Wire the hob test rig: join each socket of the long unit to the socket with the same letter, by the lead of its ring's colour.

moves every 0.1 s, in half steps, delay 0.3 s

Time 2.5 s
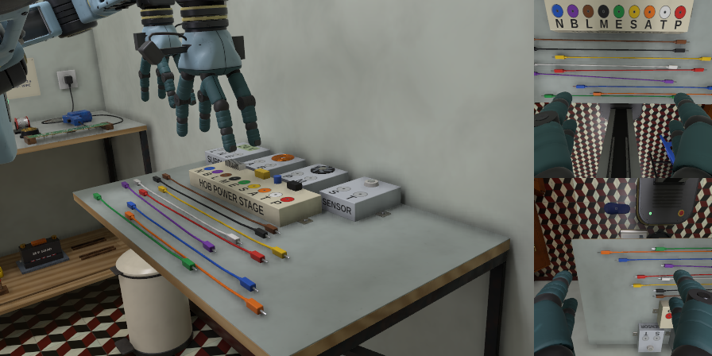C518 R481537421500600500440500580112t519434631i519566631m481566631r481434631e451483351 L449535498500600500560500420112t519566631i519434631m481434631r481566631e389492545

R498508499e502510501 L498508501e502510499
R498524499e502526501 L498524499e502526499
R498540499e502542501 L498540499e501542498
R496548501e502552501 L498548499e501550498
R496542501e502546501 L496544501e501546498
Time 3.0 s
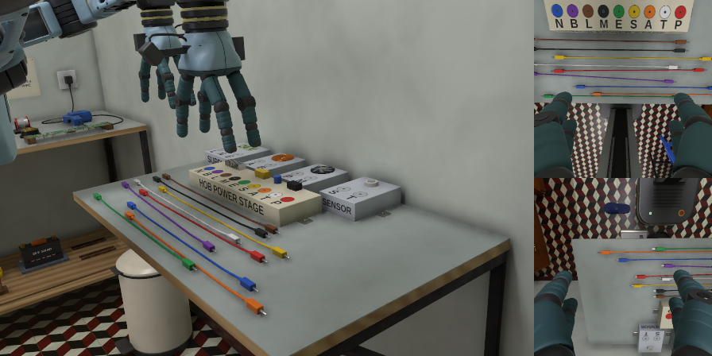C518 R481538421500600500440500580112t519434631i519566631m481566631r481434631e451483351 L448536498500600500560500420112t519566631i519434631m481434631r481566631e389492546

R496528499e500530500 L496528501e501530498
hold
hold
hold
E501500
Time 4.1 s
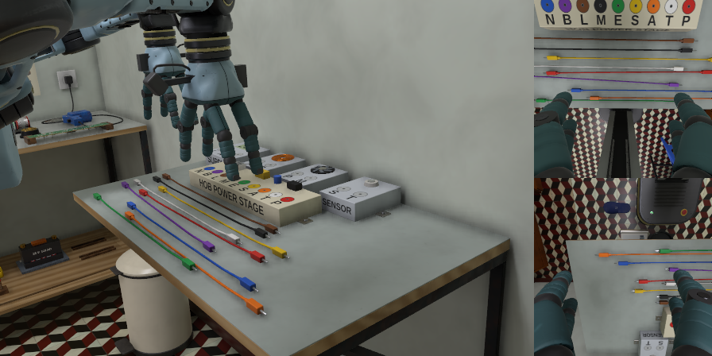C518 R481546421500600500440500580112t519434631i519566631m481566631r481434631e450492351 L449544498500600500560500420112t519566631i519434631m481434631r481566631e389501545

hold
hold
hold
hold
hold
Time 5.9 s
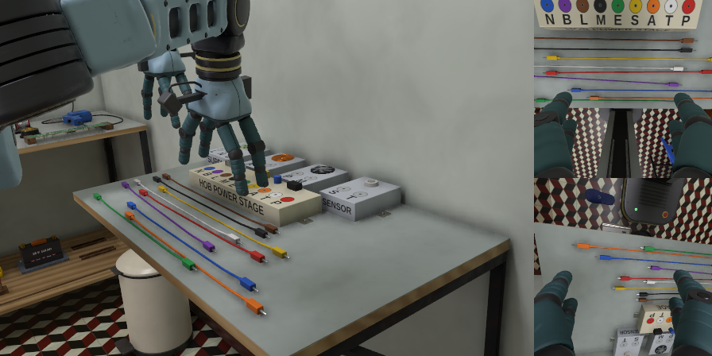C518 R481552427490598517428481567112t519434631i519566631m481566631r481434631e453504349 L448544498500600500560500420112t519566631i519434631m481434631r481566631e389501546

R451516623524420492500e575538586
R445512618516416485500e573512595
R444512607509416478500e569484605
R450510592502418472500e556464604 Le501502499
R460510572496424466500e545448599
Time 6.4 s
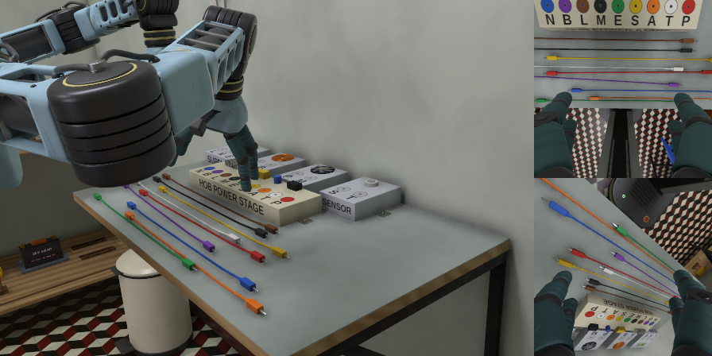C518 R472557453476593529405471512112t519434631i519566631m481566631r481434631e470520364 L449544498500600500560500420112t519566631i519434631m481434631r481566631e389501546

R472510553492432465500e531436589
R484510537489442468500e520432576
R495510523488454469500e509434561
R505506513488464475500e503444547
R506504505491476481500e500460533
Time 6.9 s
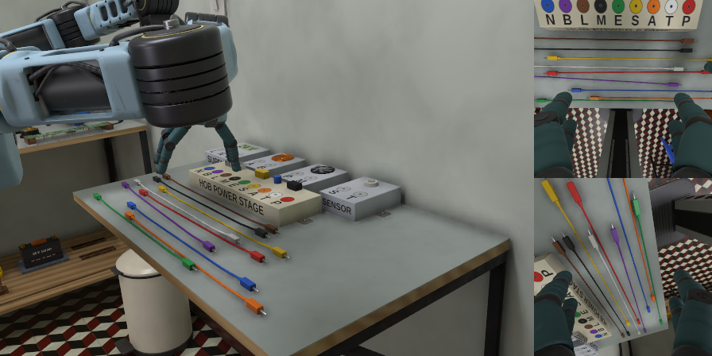C518 R465560468485598514409491460112t519434631i519566631m481566631r481434631e479510385 L448544498500600500560500420112t519566631i519434631m481434631r481566631e389501545

R503500503494486489500e499476521
hold
R497498500500498497500
hold
hold
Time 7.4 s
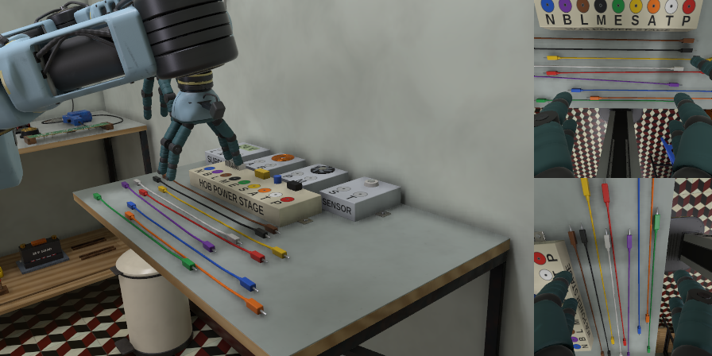C518 R466561470495600506417499444112t519434631i519566631m481566631r481434631e479502391 L448544498500600500560500420112t519566631i519434631m481434631r481566631e389501545

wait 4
R496498499
hold
hold
hold
Rt500503500i500497500m500497500r500503500 L489500509500492500500t500497500i500504500m500504500r500496500
Rt500512500i500488500m500488500r500512500 L479500519500484500500t500488500i500512500m500512500r500488500
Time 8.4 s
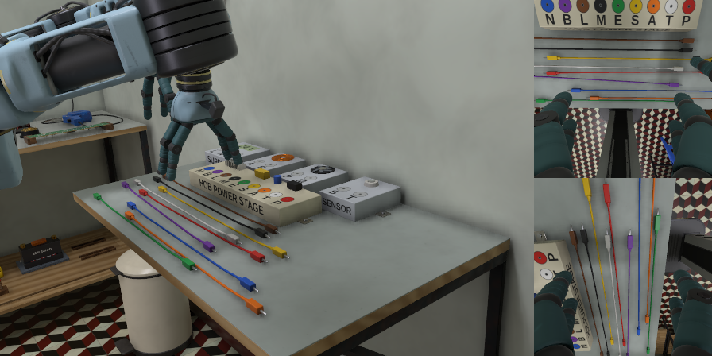C518 R466561470496600506417500444112t519434631i519566631m481566631r481434631e479502391 L448544498500600500560500420112t519566631i519434631m481434631r481566631e389501545

R494500500 L470500532500476500500t500488500i500512500m500512500r500488500
Rt500511500i500489500m500489500r500511500 L462502541497470500500t500489500i500511500m500511500r500489500
R493500499t500511499i500490499m500490499r500510499 L458502545497466500500t500489500i500511500m500511500r500489500
Rt500511500i500489500m500489500r500511500 L458504545497464500500t500489500i500511500m500511500r500489500
R494500497t500511500i500489500m500489500r500511500 L459504547499462501500t500489500i500511500m500511500r500489500
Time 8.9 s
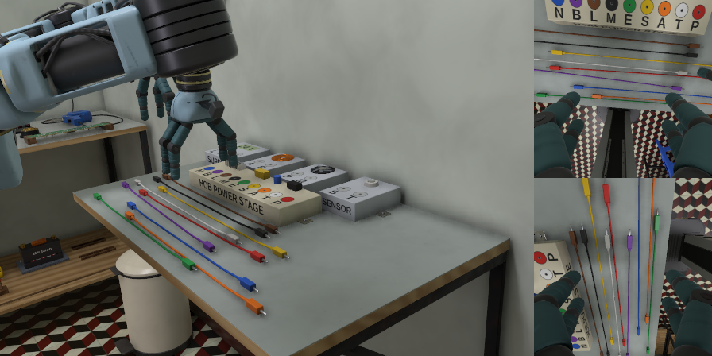C518 R466561470496600506417500444094t519445631i519556632m481555632r481444632e479502391 L445544502500600500567500426094t519555631i519445631m481445631r481555631e387501548

Rt500512500i500488500m500488500r500512500 L459506547499462501500t500489500i500511500m500511500r500489500
R494502497t500512500i500489500m500489500r500511500 L459506547499462501500t500489500i500511500m500511500r500489500
Rt500512500i500489500m500489500r500511500 L461508545499462501500t500489500i500511500m500511500r500489500
R494502497t500512500i500488500m500488500r500512500 L461508545499462501500t500488500i500512500m500512500r500488500
R497502497499500499500t500512500i500488500m500488500r500512500 L462510544499462501500t500488500i500512500m500512500r500488500
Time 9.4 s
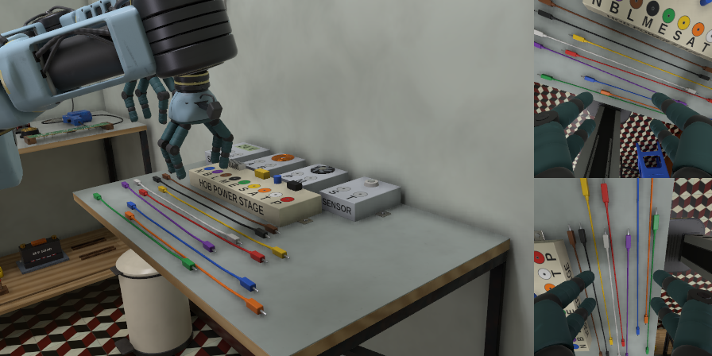C518 R465561469496600506417500444059t519464631i519539631m481539631r481461631e479502391 L436546512500600498586499449060t519537631i519461632m481461632r481539631e374503557

R496504496t500512500i500488500m500488500r500512500 L462510544499462501500t500487500i500513500m500513500r500487500
Rt500505500i500488500m500488500r500512500 L462512544499462501500t500494499i500512499m500512499r500488499
R494504497t500504500i500494500m500494500r500506500 L461514545499462501500t500495499i500506499m500506499r500494499
R496504499i500498499m500498499r500502499 L461514545499462501500
R494506497t500507498i500493497m500493497r500507497 L462516547499464501500t500493498i500508497m500508497r500492497
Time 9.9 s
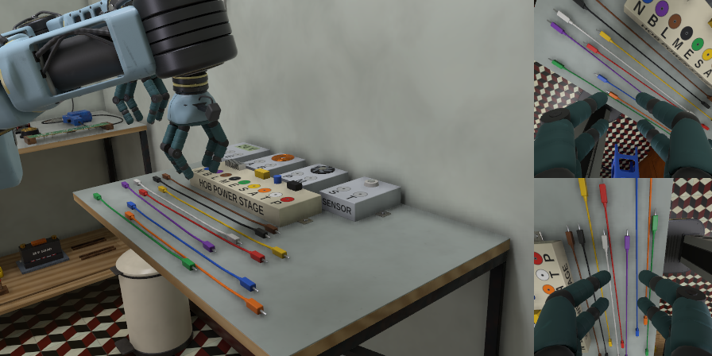C518 R465562469496600506417500444028t519480631i519524631m481524631r481476631e479502391 L429548521501600497596498472028t519520632i519477632m481477632r481524632e365504561

R494506497t500501500i500499500m500499500r500501500 L463516545499464501500t500499500i500502500m500502500r500498500
R496506496t500504498i500493498m500493498r500507498 L463518545499464501500t500495498i500509497m500509497r500491497
R497508497t500498501i500501501m500501501r500499501 L462520547500462500500t500502501i500498501m500498501r500502501
R497508497 L461522548500462500500t500502501i500498501m500498501r500502501
R496510496i500502501m500502501r500498501 L461526548499462501500
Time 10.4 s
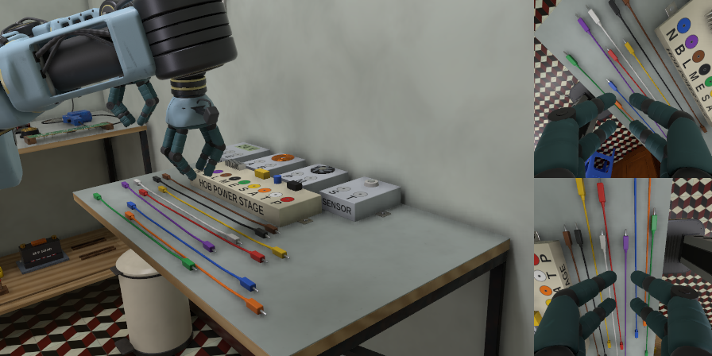C518 R464564469496600506417500444015t519485630i519516630m481516630r481484630e479503391 L421551532501600495600499502014t519515630i519485630m481485630r481515630e351508565

R496512496 L462530549499462501500
R496514496t500499500 L462534549499462501500
R497518497 L461538551500462500500
R496522499 L458544551500462500500
R494528497 L458558551500464500500
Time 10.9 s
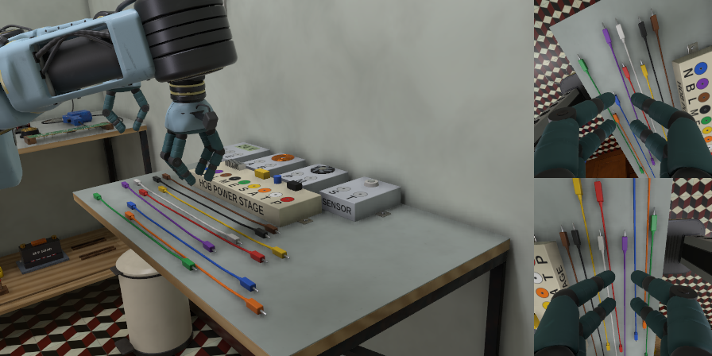C518 R463566468496600506417500444017t519484631i519517631m481517631r481483631e479503390 L414557542502600495596499527017t519517631i519483631m481483631r481517631e341510566

R496536496 L461572548499466501500
R497550497 L470588535499476501500
R497564497 L481596520500484500500
R500574497 L492596509
R500578497e505524515 L496586502e501514501
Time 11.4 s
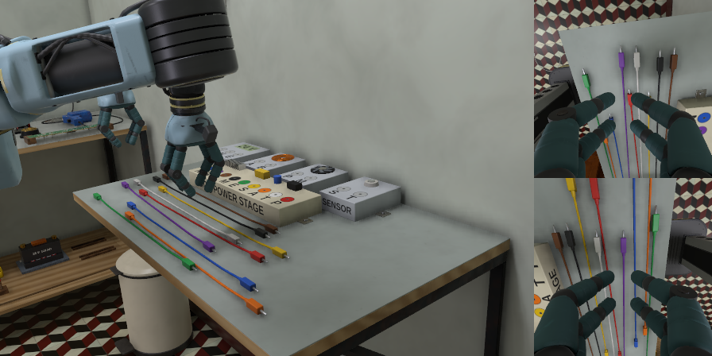C518 R463573468496600505417500444018t519483631i519517631m481517631r481483631e480506391 L405571553504600494585500553017t519517631i519483631m481483631r481517631e327516565

R498568496 L497566500
R497552497 L497548497
R499530499 L499526499
L500512497
hold
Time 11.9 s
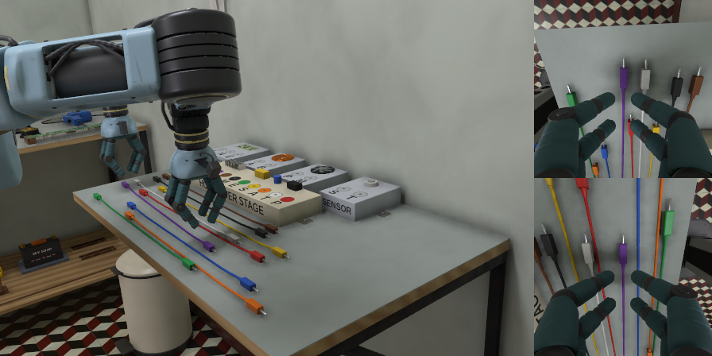C518 R463587468496600505417500444018t519483631i519517631m481517631r481483631e481510393 L404587555504600494583500556017t519517631i519483631m481483631r481517631e327519564

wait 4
R500498497 L497498497
hold
hold
R500500497
hold
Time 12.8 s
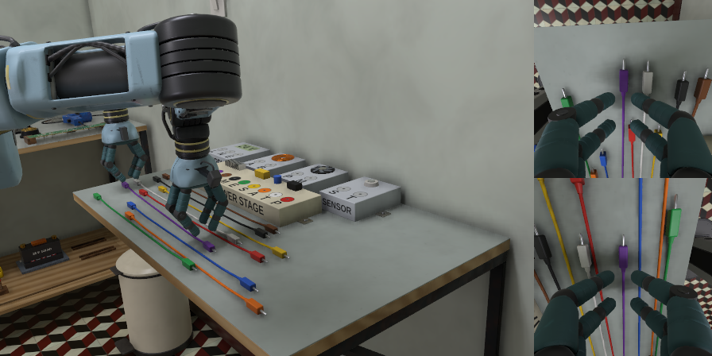C518 R463589468496600505417500444018t519483631i519517631m481517631r481483631e481512394 L404589554504600494583500556017t519517631i519483631m481483631r481517631e327520565

hold
R500512497 L501510499
R500524494t500505500i500496500m500496500r500504500 L503522500t500496500i500504500m500504500r500496500
R500530494 L503530500
R500528494t500502500i500498500m500498500r500502500 L500528500t500496500
R498524496t500501500i500498500m500498500r500502500 L500522500t500499500i500501500m500501500r500499500
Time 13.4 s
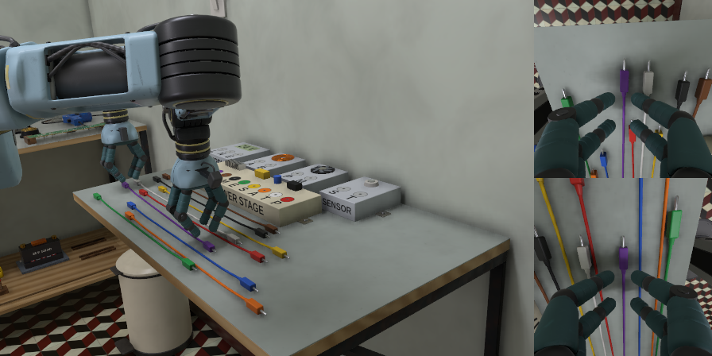C518 R463590468496600505417500444018t519483631i519517631m481517631r481483631e481512393 L404590554504600494583500556017t519517631i519483631m481483631r481517631e327520565

R499518499i500501500m500501500r500499500 L499516499i500501500m500501500r500499500
Rt500502500i500499500m500499500r500501500 L499510499t500499500
Lt500499500
hold
Rm500499500r500501500
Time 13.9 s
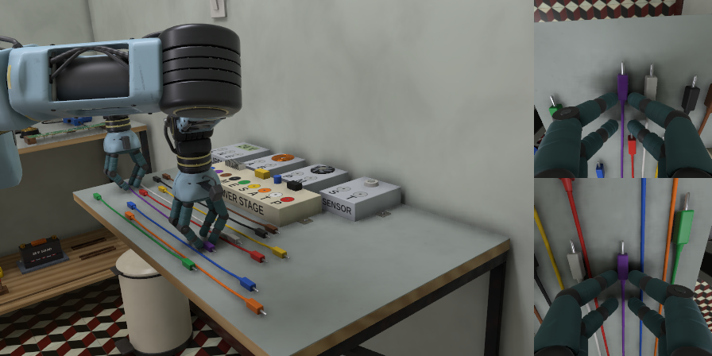C518 R463596467497600505417500444011t519487631i519514631m481514631r481486631e481515394 L404596555504600494583500556010t519513631i519487631m481487631r481513631e328521565

R500502497500500503500i500498500
hold
Rm500499500r500501500
hold
R499494499497500497500 L500492497501500501500
R499480499491500495500 L501476496507500507500
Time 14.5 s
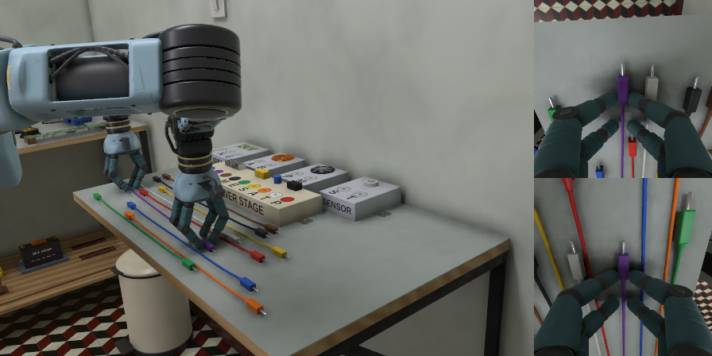C518 R463596467496600505417500444010t519488631i519514631m481512631r481488631e481515394 L404596555504600494583500556010t519512631i519486631m481487631r481513631e328521565

R501466501485500489500t500502499i500498499 L503464497515500511500i500502500
R503460503478500485500 L506458497523500516500
R506460505472498480500 L507460496529498519500m500501500
R507464507467498477500t500501500 L510462495533498523500r500499500
R512466508464498474500 L511466494536498526500
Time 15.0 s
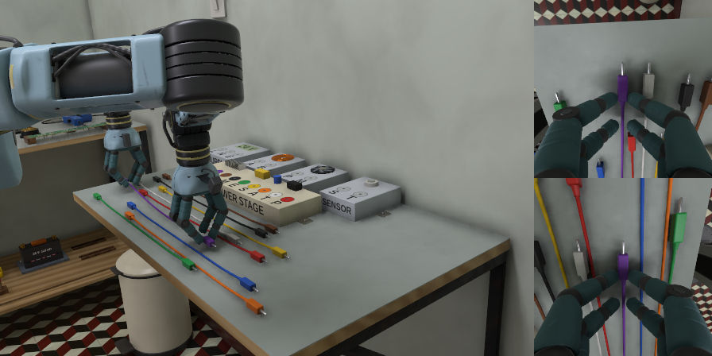C518 R464592467501600498417500444009t519488631i519513631m481512631r481488631e482512398 L405591555499600501583500556010t519513631i519487631m481487631r481513631e331520565

R513470507462498473500e486470591 L513470495538498527500e586486498
R516474507462498473500 L513476495538498527500e590486497
R517480505462498473500 L514480497538498527500
R519484506462498473500 L514484497538498527500
R519488506462496473500 L514488497538498527500e594484481
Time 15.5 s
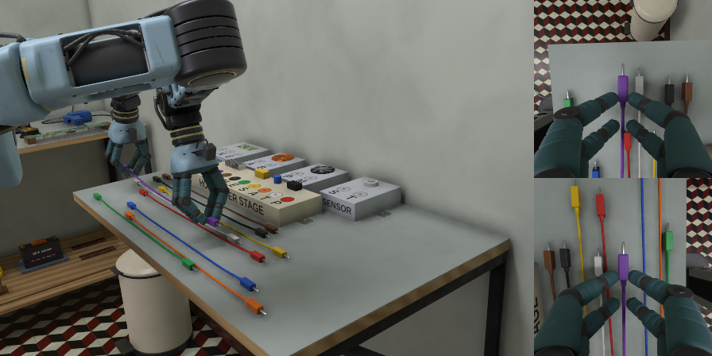C518 R466585469517596476418500443010t519488631i519513631m481512631r481488631e481507412 L407585554483596524582501557010t519513631i519487631m481488631r481512631e343519566

R520492505462496473500 L513490498538498527500e592474474
R520496505464496474500 L513494498538498524500e592472468
R519498504468496476500 L510496498533498523500i500502499e584476466
R517498502474498478500 L510496498530498520500e574474465
R513500501478498482500i500499500m500501500r500499500 L507498498523498516500e560476468
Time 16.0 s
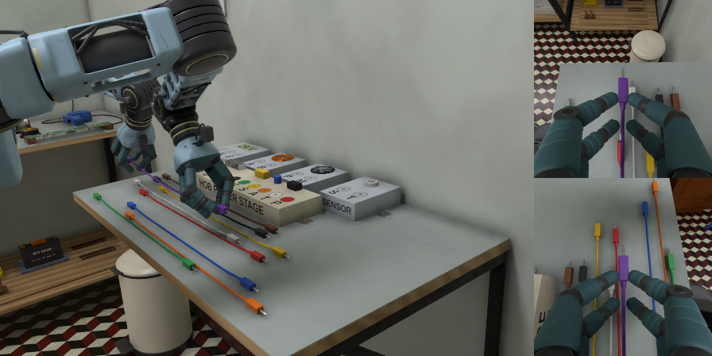C518 R471582469535580451419499441010t519488631i519513631m481512631r481488631e476505430 L409582555464581547581501559010t519513631i519487631m481488631r481512631e362515563

R508500500483498486500 L506500500519498512500
R506500500488498492500 L503500500512498508500e532492480
R503500500494498495500i500498499
Rm500499500r500501500
hold
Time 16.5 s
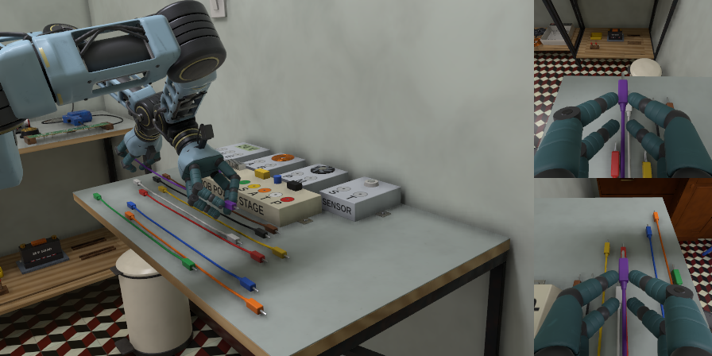C518 R474582470545564438420499440010t519488631i519514631m481512631r481488631e470508441 L411581555454564561580500560010t519513631i519487631m481488631r481512631e378510556

hold
R499490501t500509496i500486495m500488495r500512495 L500490503501502499500t500491496i500513494m500511495r500489495
R500482506t500520489i500471483m500473484r500527484e493482504 L500482506t500480490i500529483m500527484r500473484e500480497
R503476511503500500500t500529481i500458468m500462470r500538470e489476509 L502476507t500471481i500541468m500538470r500462470e501472496
R506478517504502501500t500530479i500457463m500464468r500536468e488476510 L499478504499500499500t500470480i500543464m500536469r500464469e497468497
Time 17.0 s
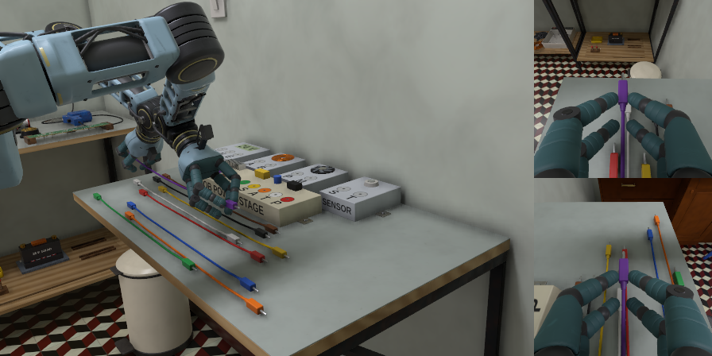C518 R475582470547563438420500440008t519489631i519513631m481510630r481490630e469508442 L411581556453563562580500560008t519512631i519488631m481490630r481510630e379510556

R509480525509500505500i500457463e493482504 L497482500491496495500
R512486528515500511500t500529481e501488496 L496486496485492489500
R515488533520498516500i500456463 L496488493480486484500
R517488535525498520500 L493488490477484478500
R517488538531498523500 L491488489472480474500
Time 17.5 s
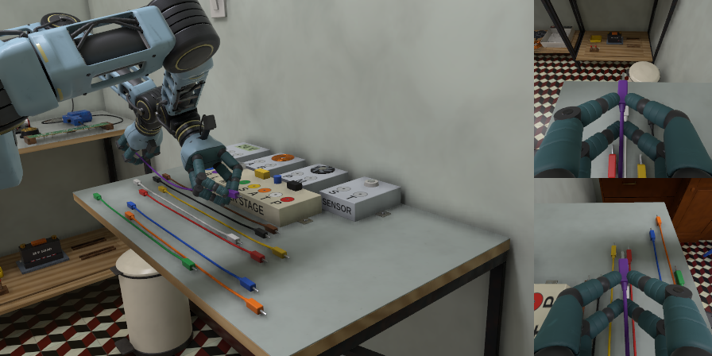C518 R476578475545567440420500440004t519491629i519512630m481505628r481495628e468503443 L411577557455567559579500561005t519509629i519489630m481495627r481505627e377504556

R518488539533498526500 L488488489469480471500
R520488540535498527500 L490488490468478470500
R518488542535500527500 L491488492469478469500
R519486547536502526500 L494486492472476468500
R517486552538504524500 L498486493473476467500
